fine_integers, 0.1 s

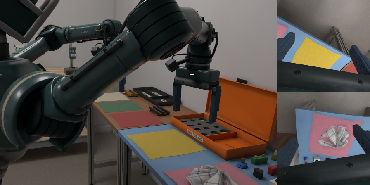R 409 -343 308, 0 0 -100, 0 100 0, 110. L 414 40 315, 0 0 -100, 0 100 0, 110. Base. Camera -193 -774 526, 66 72 -23, 74 -67 3
40912,-34294,30845,-16,31413,28,11000,41411,3973,31483,13,31413,11,11000,0,0,0

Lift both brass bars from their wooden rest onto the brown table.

40934,-34211,30876,-16,31417,11,11000,41433,4057,31472,12,31415,-6,11000,1151,2640,-77
